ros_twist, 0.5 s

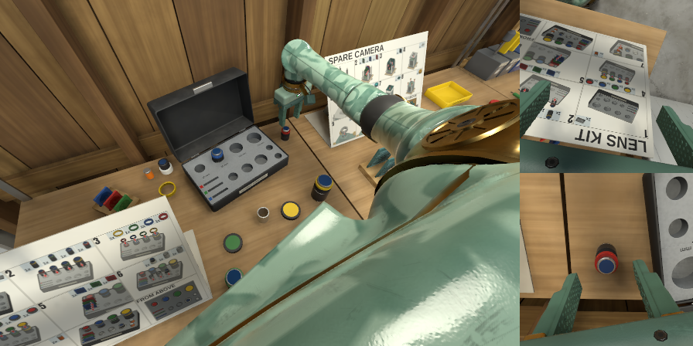R 472 -522 911, 0 0 -100, 7 100 0, 54. L 362 267 1127, 0 1 -100, 30 95 1, 110. Base. Head -42 55. Camera 94 -49 1445, 43 -38 -82, -67 -74 0

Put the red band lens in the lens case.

right_twist: {linear: {x: -0.001, y: -0.001, z: -0.013}, angular: {x: 0.00, y: 0.00, z: 0.00}}
right_gripper: {position: 0.054}
left_twist: {linear: {x: 0.000, y: 0.000, z: 0.000}, angular: {x: 0.00, y: 0.00, z: 0.00}}
left_gripper: {position: 0.110}
cmd_vel: {linear: {x: 0.000, y: 0.000}, angular: {z: 0.000}}
head: {pan: 0.00, tilt: 0.00}
